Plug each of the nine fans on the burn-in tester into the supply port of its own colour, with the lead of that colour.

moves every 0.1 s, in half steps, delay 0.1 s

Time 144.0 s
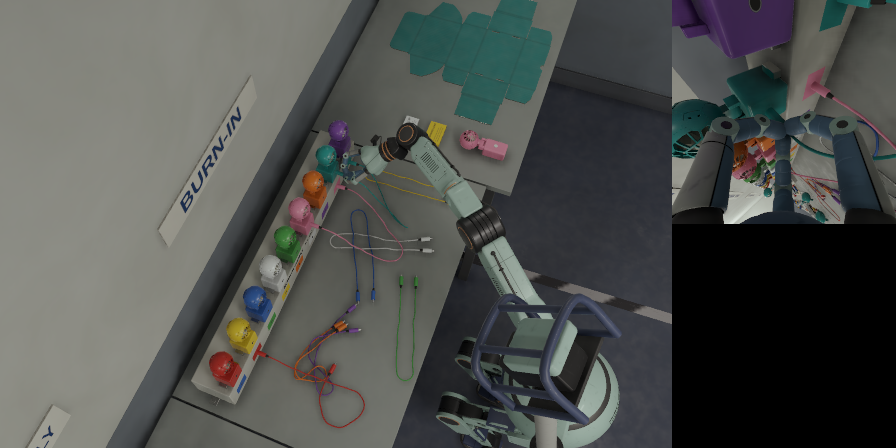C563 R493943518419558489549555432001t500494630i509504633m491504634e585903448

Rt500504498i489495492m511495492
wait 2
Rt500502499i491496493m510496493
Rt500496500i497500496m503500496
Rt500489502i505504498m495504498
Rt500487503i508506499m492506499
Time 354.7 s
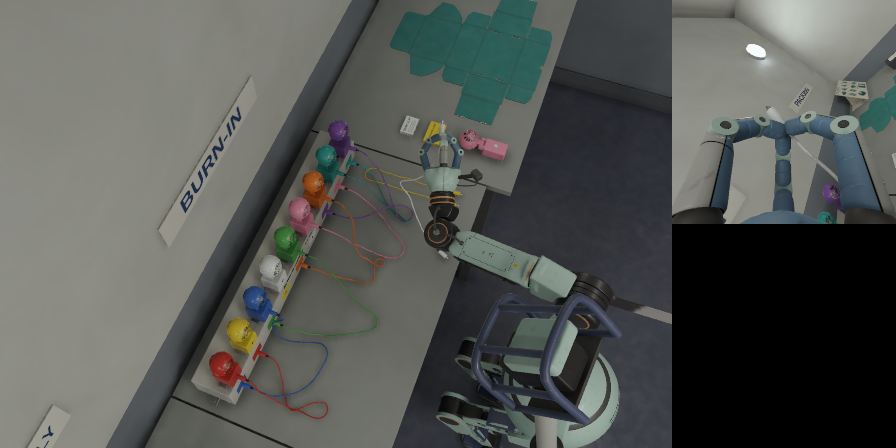C563 R555846484502469595501595531001t500494630i509504633m491504633e626855377

hold
hold
hold
hold
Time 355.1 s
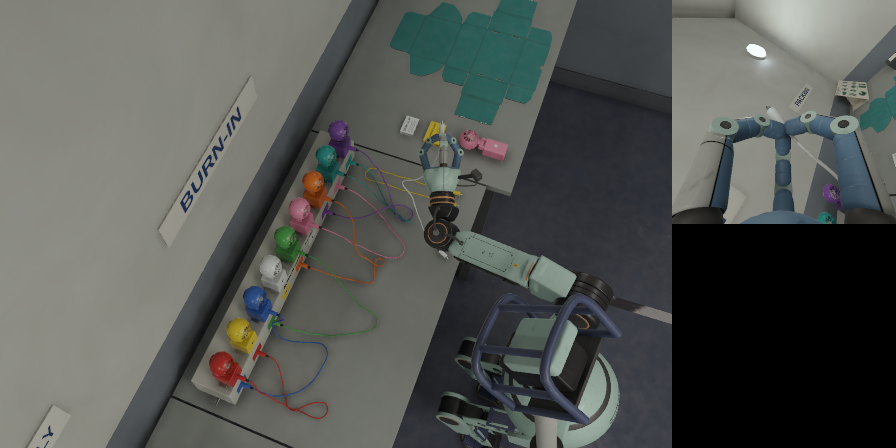C563 R555846484502469595501595531001t500494630i509504633m491504633e626855377

hold
hold
hold
hold
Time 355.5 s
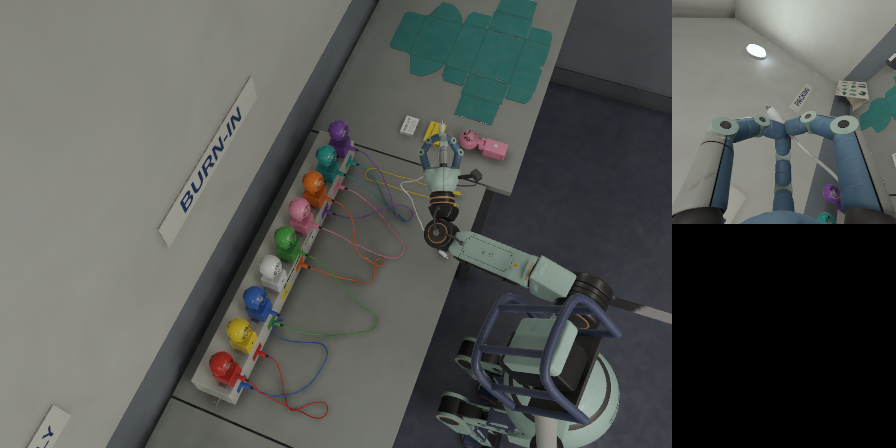C563 R555846484502469595501595531001t500494630i509504633m491504633e626855377

hold
hold
hold
hold
hold
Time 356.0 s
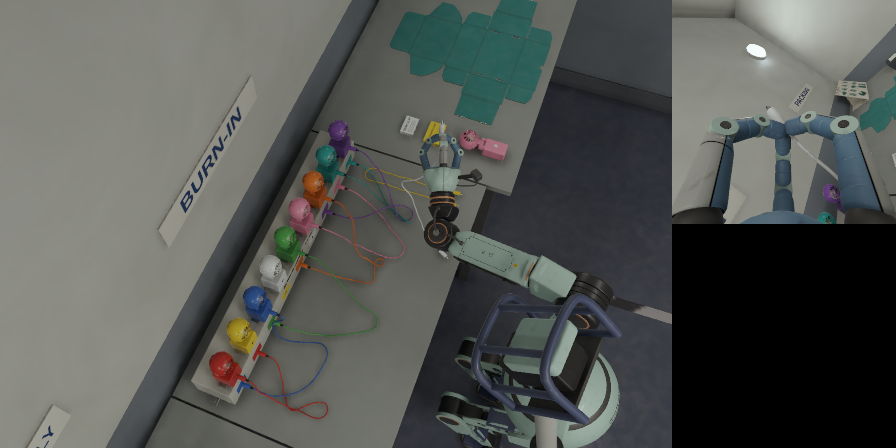C563 R555846484502469595501595531001t500494630i509504633m491504633e626855377

hold
hold
hold
hold
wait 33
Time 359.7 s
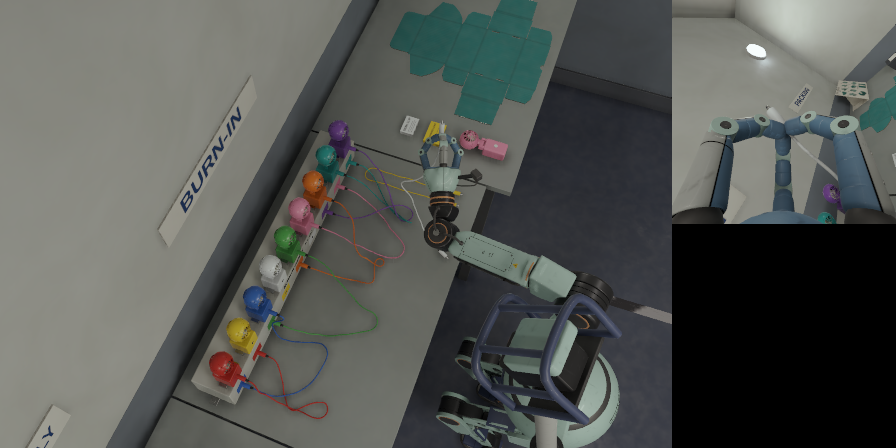C563 R555846484502469595501595531001t500494630i509504633m491504633e626855377

hold
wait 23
R484514482494492495500
R466530462489486493500
R453544449485480488500
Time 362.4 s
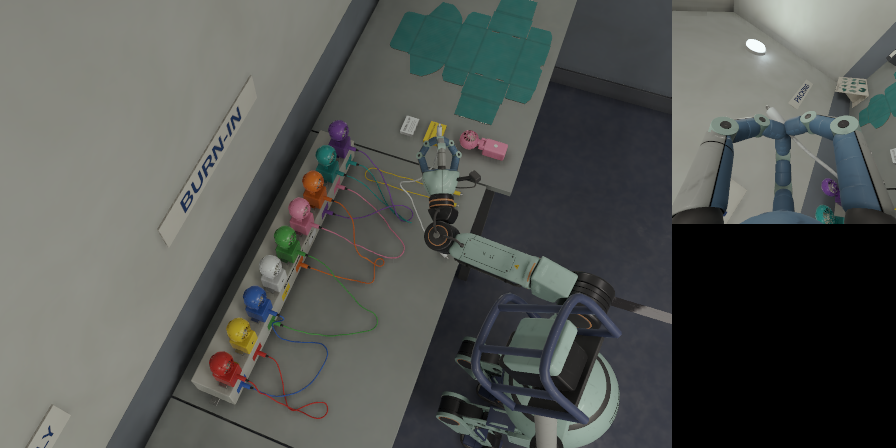C563 R550851478494474596502597526001t500494630i509504633m491504633e629855377

R445552446484478484500
R443558446482478482500
R441560446482476480500
R443560448484478480500
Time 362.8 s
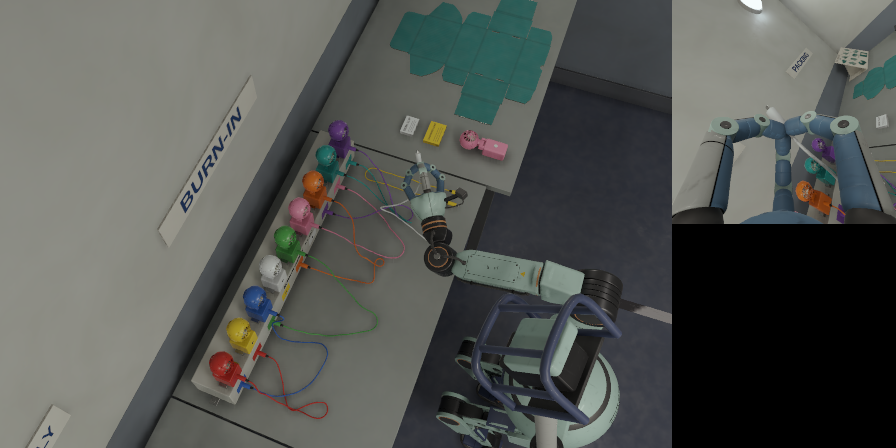C563 R538862468477487597511598516001t500494630i509504633m491504633e634855379

R443562450484478478500
R441564452486480476500
R441564450489480475500
R443564452489480475500
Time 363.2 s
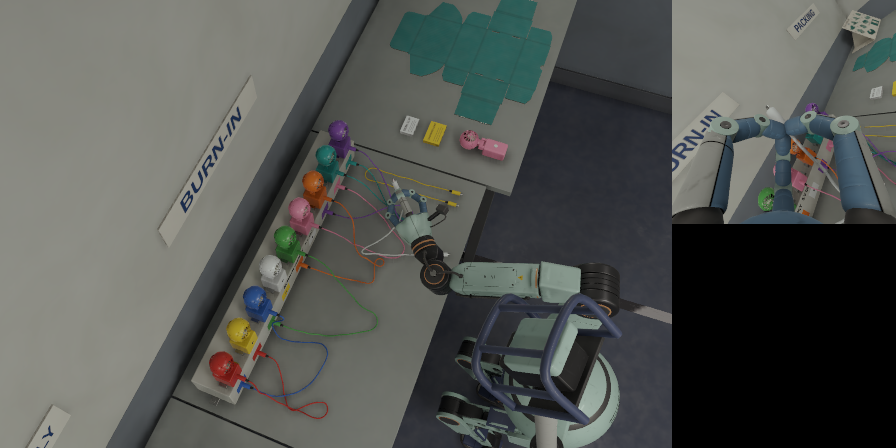C563 R524878455461503592528596509001t500494630i509504633m491504633e633856384

R442566454489482475500
R440566454489482475500
R440566456490482475500
R438566456492482475500
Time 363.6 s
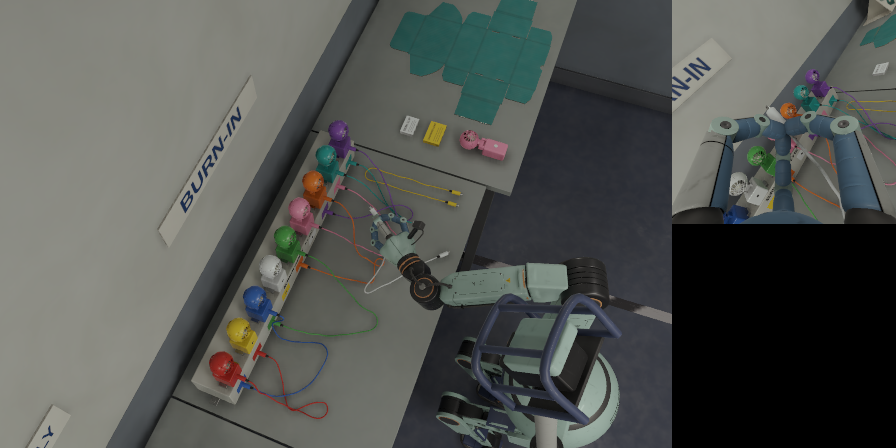C563 R513891446452516586543590507001t500494630i509504633m491504633e626856387

R438568458492484475500
R438568458492484475500
R440568460494486475500
R438568459494486475500
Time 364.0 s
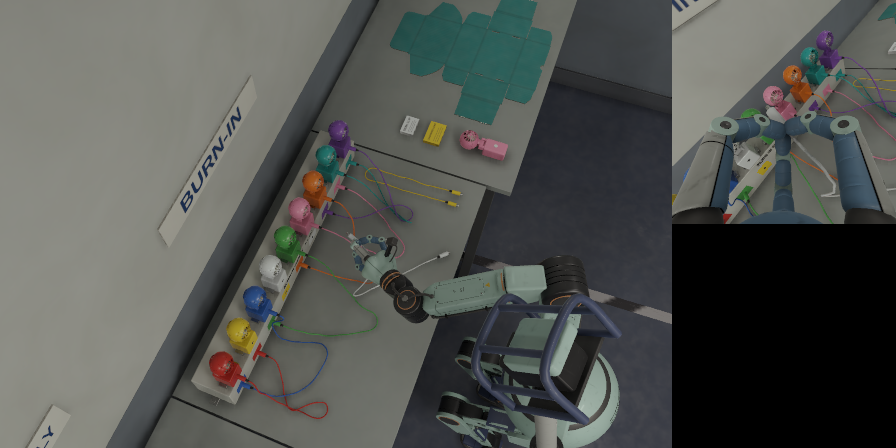C563 R499906436447530580558581508001t500494630i509504633m491504633e614857388

R436570461494486475500
R437568465496486478500
R437568467496488479500
R433570469496488479500
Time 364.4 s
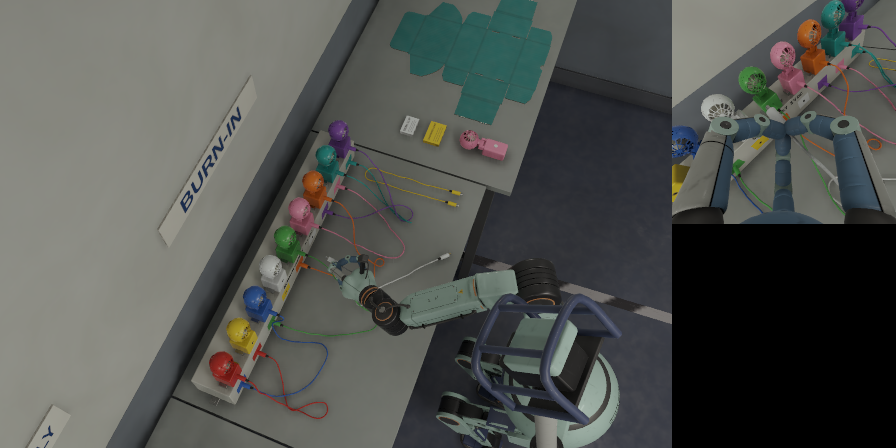C563 R485922428446542573570570512001t500494630i509504633m491504633e599861388

R431570471496488479500
R430570477496490483500
R429566485497492486500
R436554496499496490500
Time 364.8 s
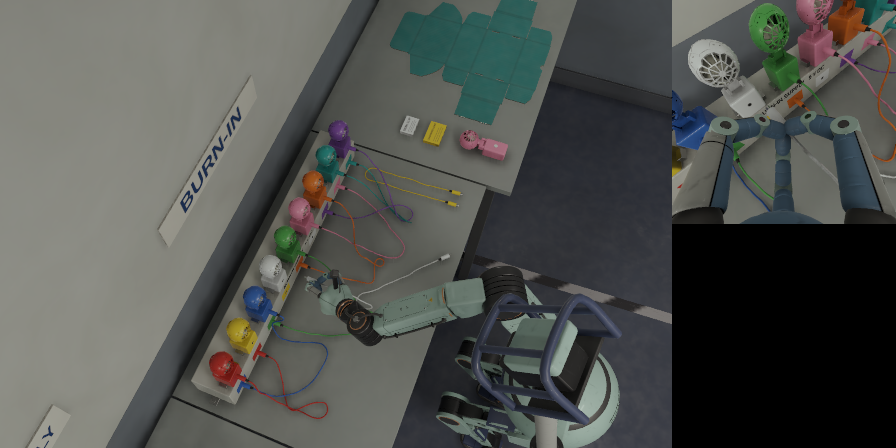C563 R470937423448550569578560516001t500494630i509504633m491504633e582869386

R449542503
R471522505
hold
hold
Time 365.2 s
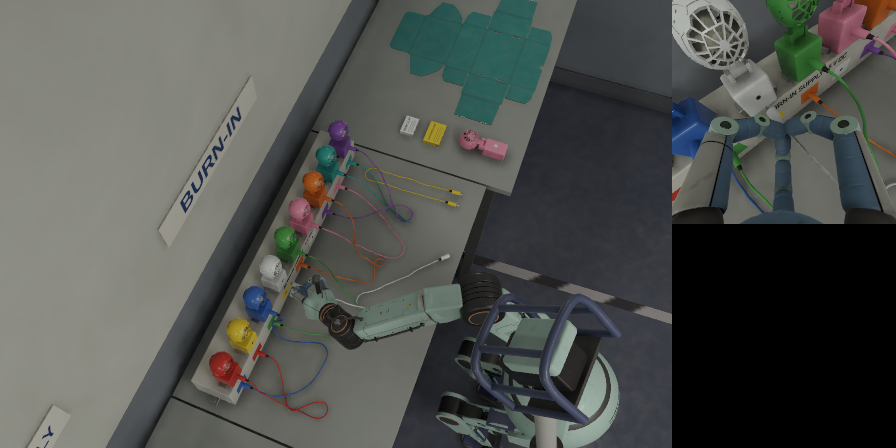C563 R463943423448552568579559516001t500494630i509504633m491504633e574873386

Rm514493489
hold
R500500500
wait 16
R494498501496500498500
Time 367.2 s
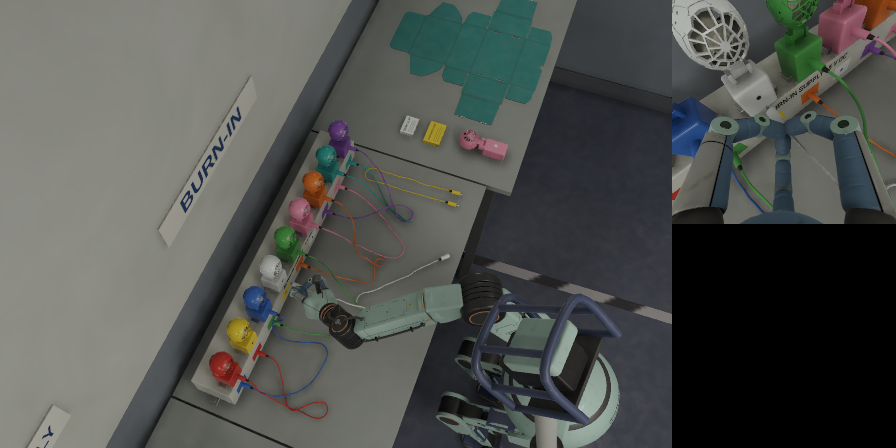C563 R463943423448552568579559516001t500494630i509504633m491504633e574873386

R485496505494498497500
R483494506494498497500
R485494507494500495500
R487500505
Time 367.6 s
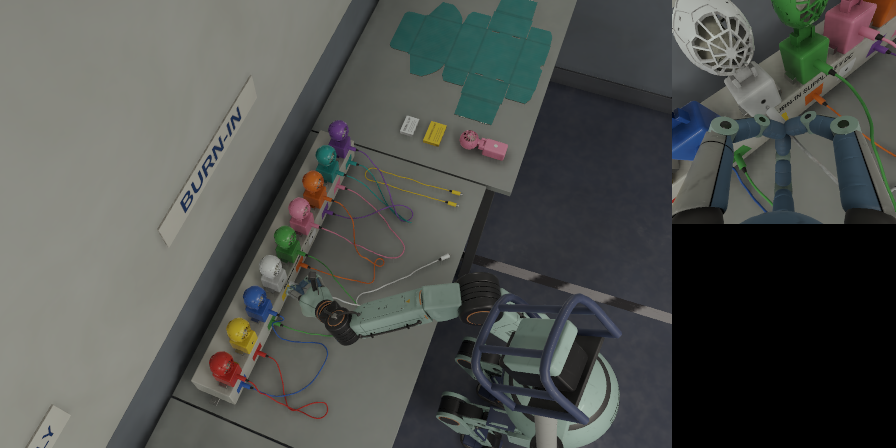C563 R460942424449556566581557514001t500494630i509504633m491504633e573874387

R489508505
R491510505
R494506503
R494502503
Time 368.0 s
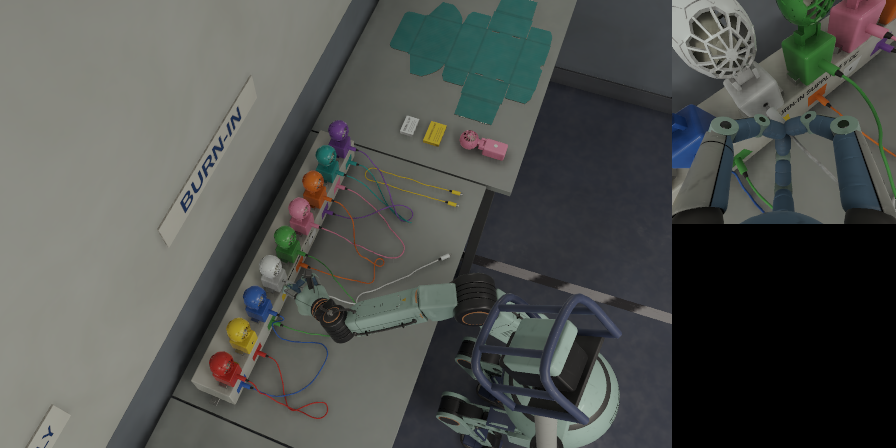C563 R458944425449556565581557514001t500494630i509504633m491504633e571876387

R492498503
R492498503
R490498503
R487500505
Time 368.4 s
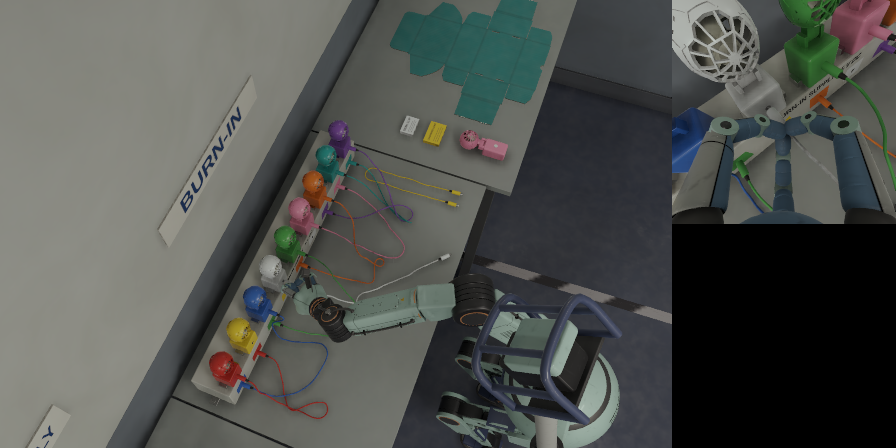C563 R457943426449556565581557514001t500494630i509504633m492504633e570877387

R487500505
R485500507
R485500507
hold
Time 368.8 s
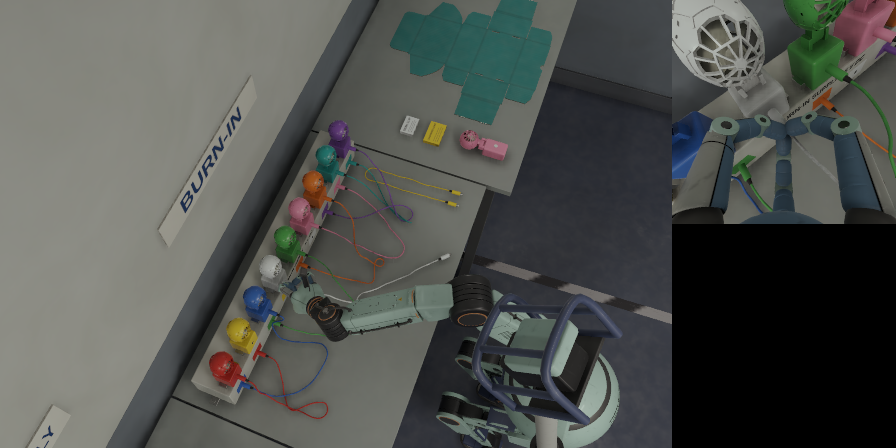C563 R455943426450556565581557513001t500495629i509505633m491505633e568878387

Ri487492489
R496500502
R500500500
R504500498
R508500497
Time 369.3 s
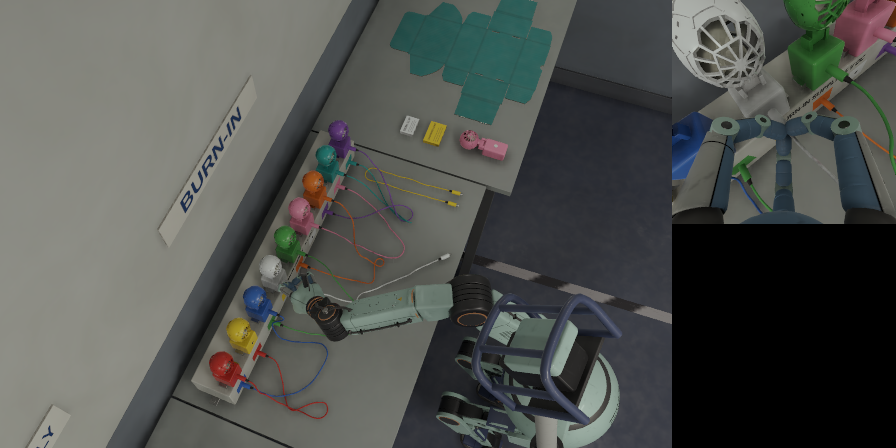C563 R455943426449556565581557514001t500494630i509505633m491504633e569878387

R506500499
R500500500
hold
hold
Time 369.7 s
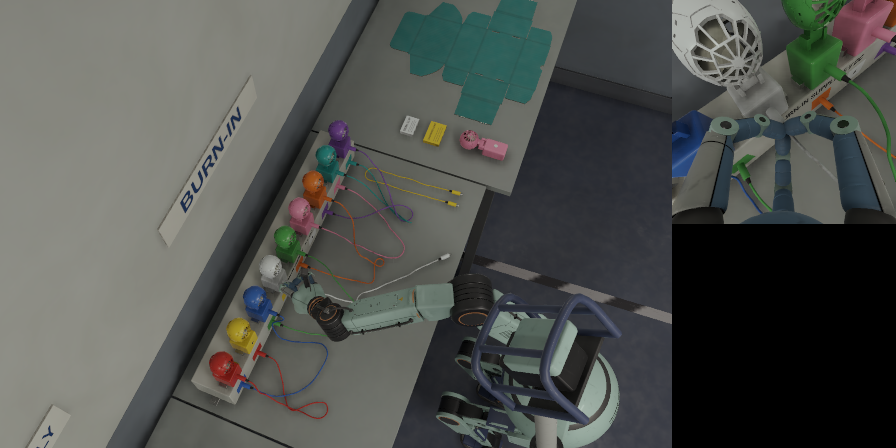C563 R456943426449556565581557514001t500494630i509504633m491503633e569877387

R500500500
Rt500503498i490496493m511495492
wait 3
Rt500500499i494498495m507498494
Rt500492501i502502498m498503497
Rt500488503i507506500m492506499
Rt500488503i509507500m491507500
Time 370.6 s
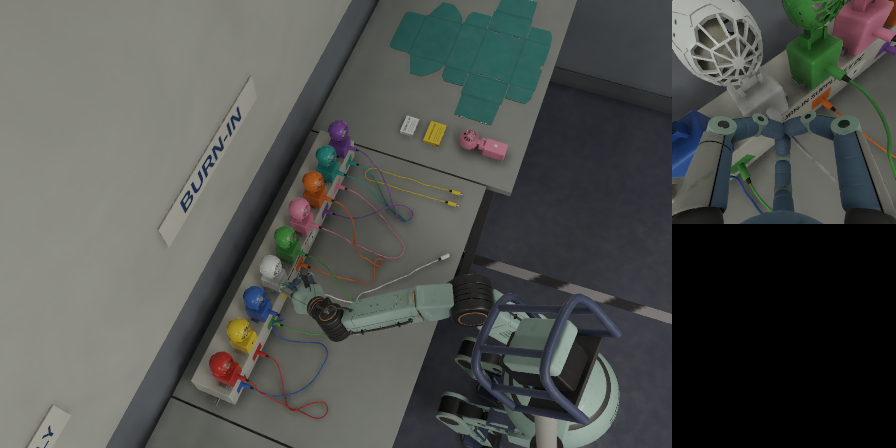C563 R456943426449556565581557514012t500485632i512507632m488506631e569877387

hold
Ri504502501m497502501
hold
hold
Ri499500500
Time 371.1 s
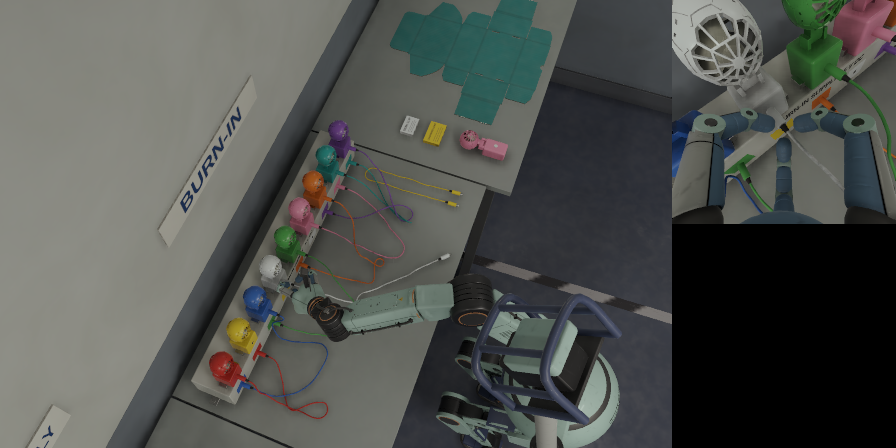C563 R456943426449556565581557514024t500480633i518510633m483510633e569877387

R504498496
R518488484
R535480475
R560474486498500498500
R582472504498502496500
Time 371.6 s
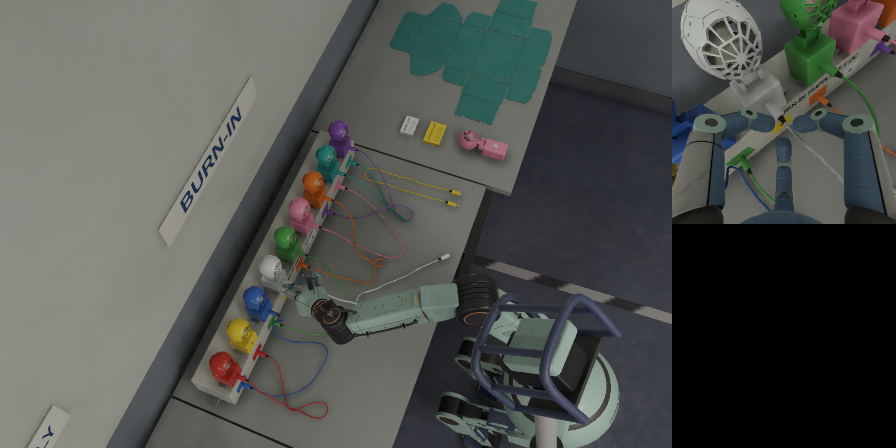C563 R463939423449557565581557514023t500480633i517510633m483510633e576872386

R591480517494510497500
R590494523490518501500
R584502527485526505500
R574504526485530507500
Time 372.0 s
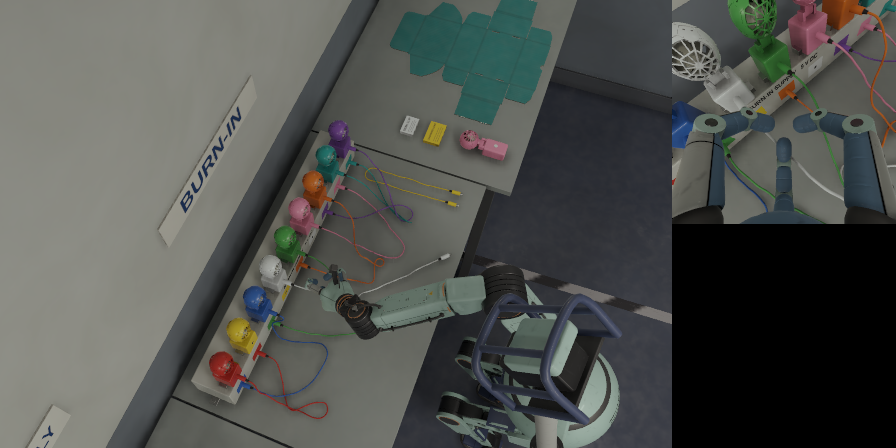C563 R483937427456560567581558501023t500480633i517510633m483510633e590864388

R568506523483532508500
R564506523485534511500
R560508522485534511500
R558510520487532509500
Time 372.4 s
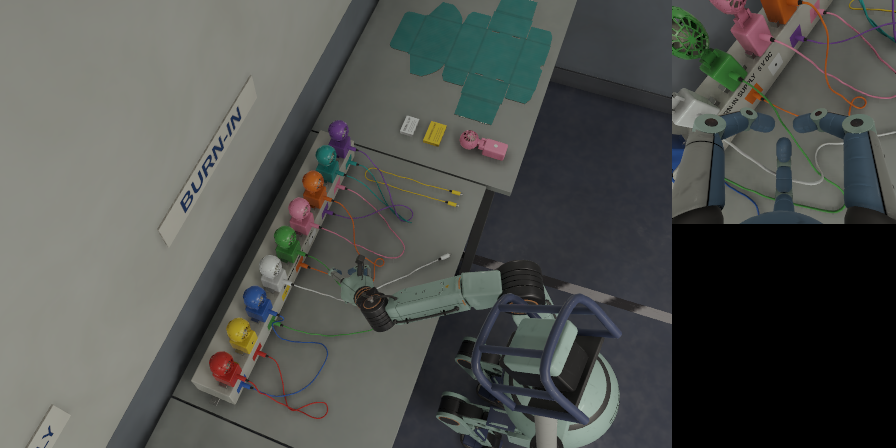C563 R496938432466565569575563478023t500480633i517510633m483510633e597862388

R554508520487532509500
R554510520487534509500
R552510519489534509500
R552510519491534509500
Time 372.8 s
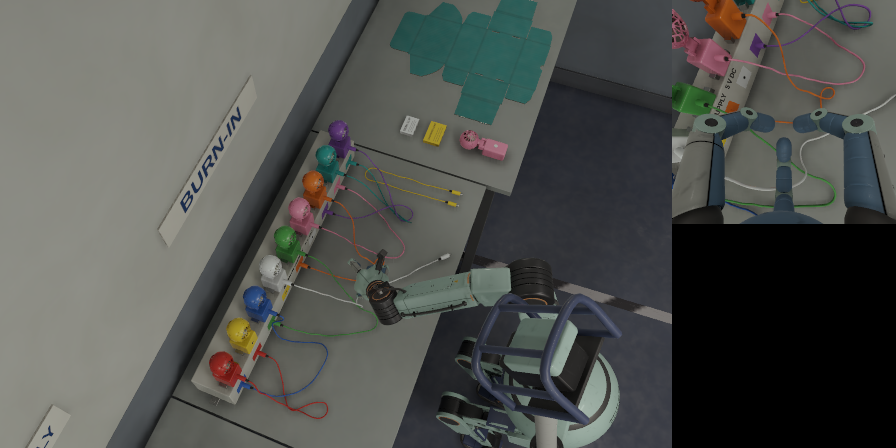C563 R508940436478569569562564455023t500480633i517510633m483510633e601860389

R550510519491534509500
R548510519491536509500
R546510519493536509500
R547512517493534509500
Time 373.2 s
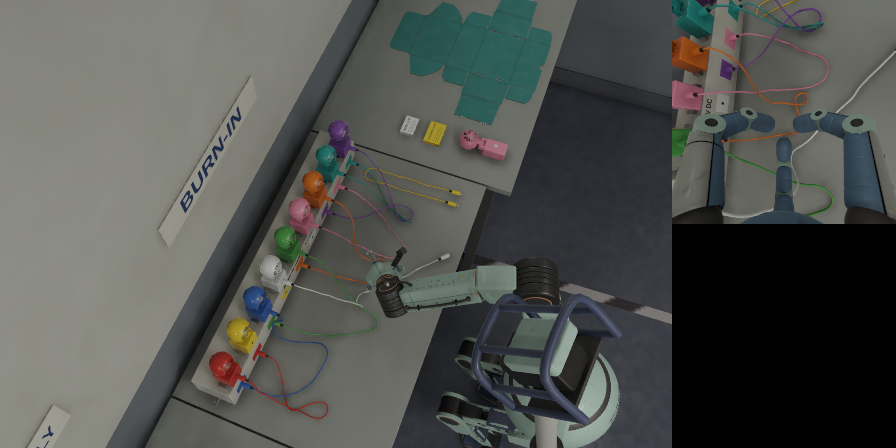C563 R519943440491573568542565437023t500480633i517510633m483510633e604859389

R547512517493534509500
R542512518493536509500
R540512518495536508500
R541514516495534506500
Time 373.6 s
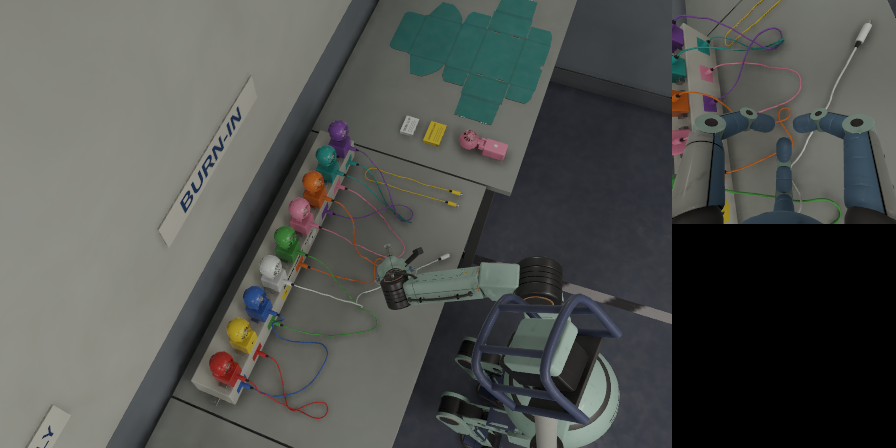C563 R530945444503576565519563425023t500480633i517510633m483510633e604859389

R541514516497534506500
R541512516497536508500
R539514516497536508500
R537514516497536506500
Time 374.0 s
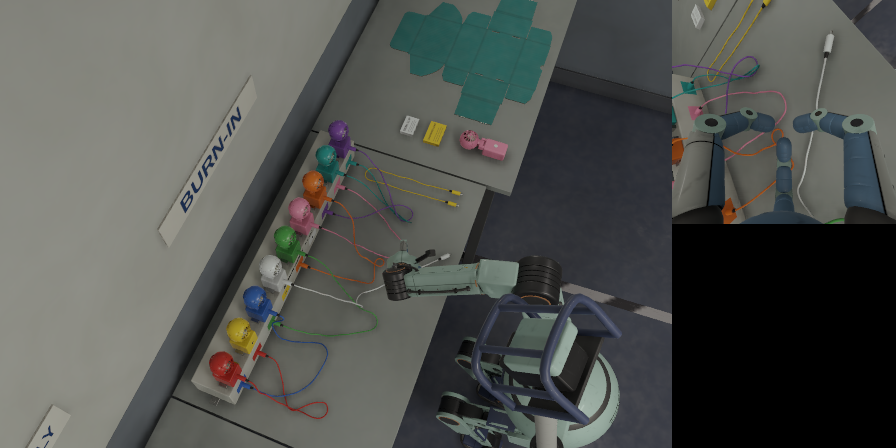C563 R539948448516578561495562422023t500480633i517510633m483510633e604859390

R535514516500536504500
R535514516499536506500
R535516516499536506500
R533516515500536504500
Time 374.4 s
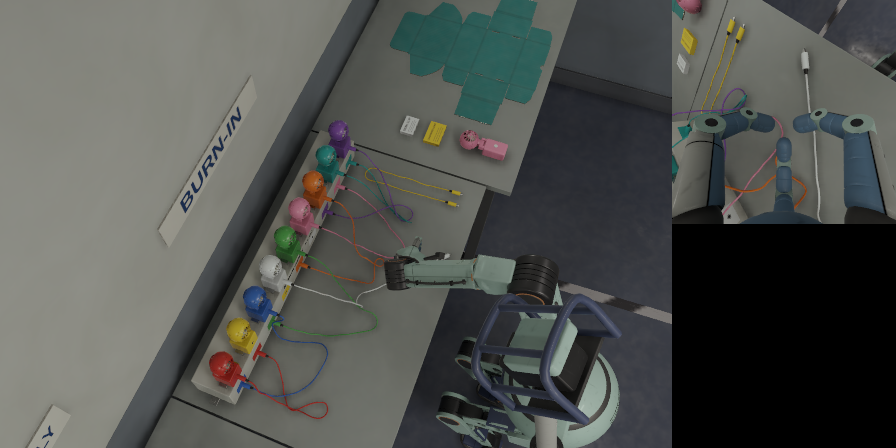C563 R548952451529580553468560427023t500480633i517510633m483510633e601860391

R533516513500536504500
R531516513502536504500
R531518513502536502500
R529520513500536502500
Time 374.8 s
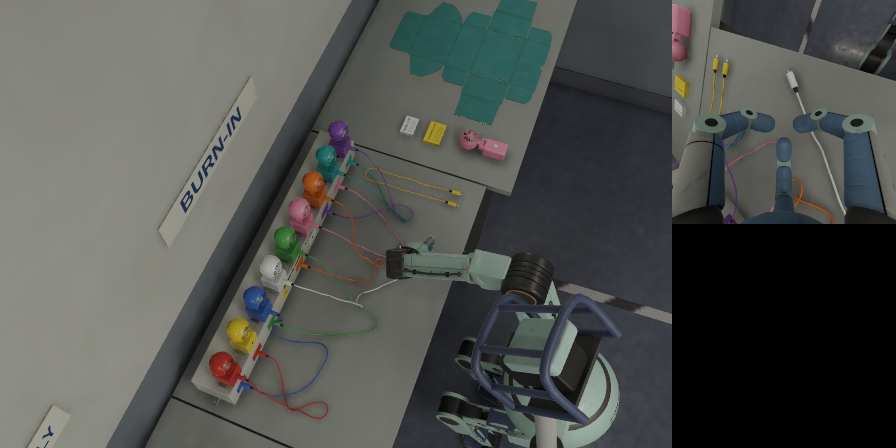C563 R555956454540580544448559438023t500480633i517510633m483510633e598862394

R527520513502536502500
R525522513502536500500
R523524512502536500500
R519526510502534500500
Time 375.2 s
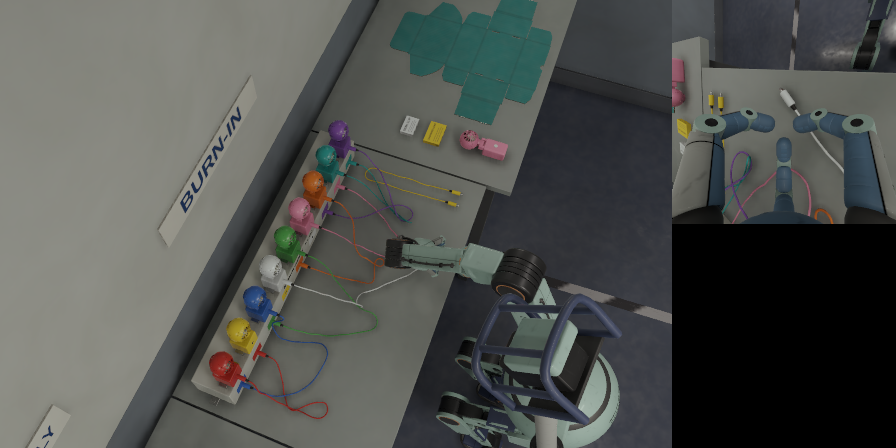C563 R560960456549580533434559454023t500480633i517510633m483510633e593865398

R513526507502532498500
R507526507502526498500
R504518502500514500500
R502506500500506500500
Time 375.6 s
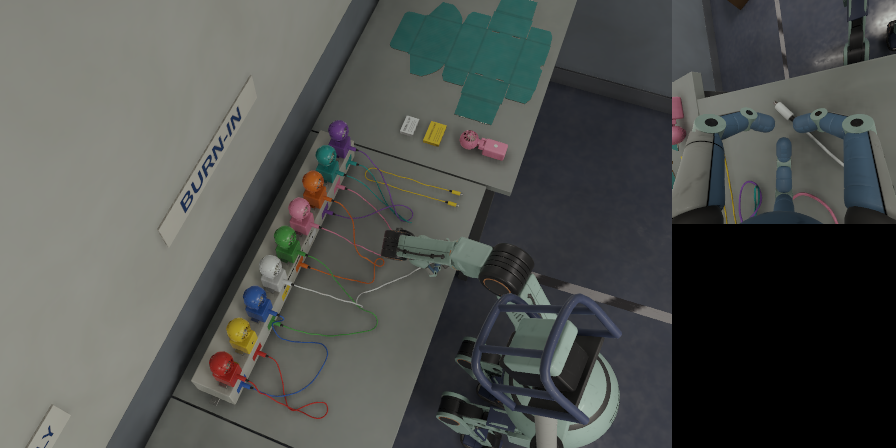C563 R563966458556580523426560469023t500480633i517510633m483510633e588868402

hold
hold
hold
hold
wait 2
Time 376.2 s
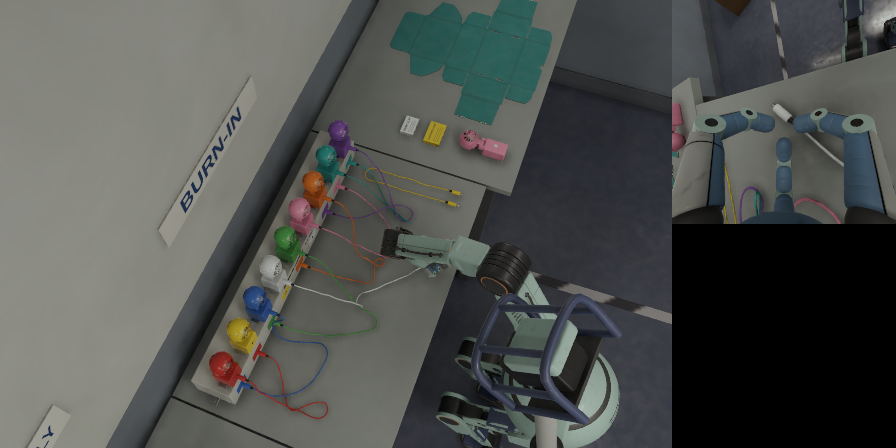C563 R563966457556580522426560470023t500480633i517510633m483510633e588868402

hold
R502502500500514500500
R502504500500528500500
R502504502500532500500
R502504502500532500500
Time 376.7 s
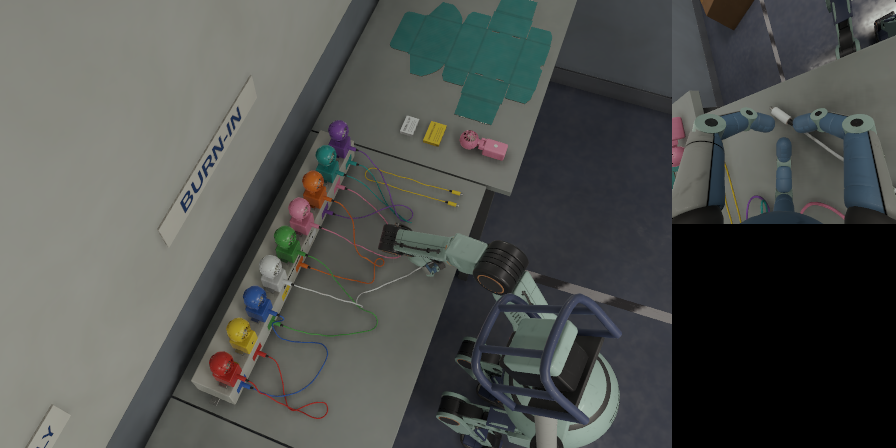C563 R564966457559580511422560485023t500480633i517510633m483510633e586870405

R504504502500534502500
R504508500500532500500
R506510501500520500500
R508514501
